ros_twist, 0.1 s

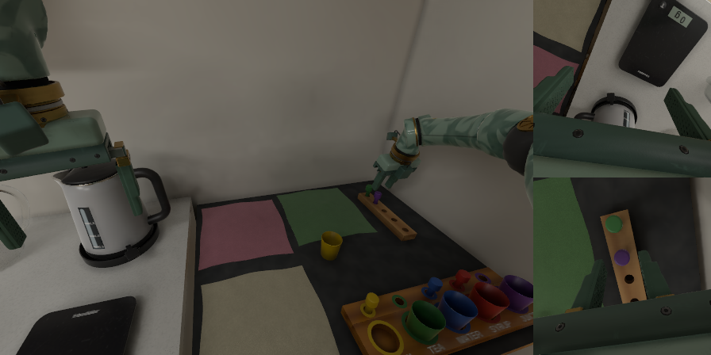R 532 -663 977, 29 -8 -95, -26 -97 1, 40. L 454 57 1183, 0 0 -100, 0 100 0, 110. Base. Head -28 30. Camera 161 -43 1363, 76 -41 -50, -47 -88 0

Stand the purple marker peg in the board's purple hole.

right_twist: {linear: {x: 0.006, y: -0.003, z: -0.004}, angular: {x: 0.00, y: 0.00, z: 0.00}}
right_gripper: {position: 0.040}
left_twist: {linear: {x: 0.000, y: 0.000, z: 0.000}, angular: {x: 0.00, y: 0.00, z: 0.00}}
left_gripper: {position: 0.110}
cmd_vel: {linear: {x: 0.000, y: 0.000}, angular: {z: 0.00}}
head: {pan: 0.00, tilt: 0.00}
